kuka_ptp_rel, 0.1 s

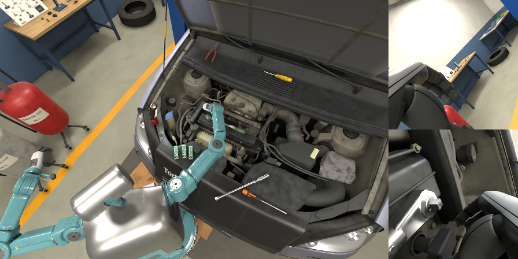R joints 85 65 -76 48 107 -41 -80, 635 -629 852, 32 -46 -83, 78 63 -5, 36, tips 14 11 124, 15 80 125, 6 45 63. L joints -24 90 69 133 65 -65 48, 500 360 1119, 50 0 -87, -87 0 -50, 46, tips 15 -16 124, 21 -77 125, 4 -77 125. Torso joints 204. Base. Camera -103 -315 2006, 47 -10 -88, -33 -94 -7

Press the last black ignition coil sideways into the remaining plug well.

R: PTP_REL {A1 -0.12, A2 0.04, A3 0.03, A4 0.01, A5 0.09, A6 0.07, A7 -0.09}
R: GRIP(20.8)
L: GRIP(45.8)
